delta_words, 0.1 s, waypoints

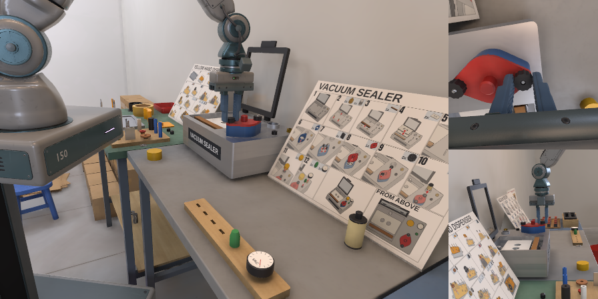R 22 174 792, 0 100 0, -91 0 -42, 23. Camera 337, 1 32 95, 100 -3 0

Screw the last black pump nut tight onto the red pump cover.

R right 1 near 1 cw 50 close 23
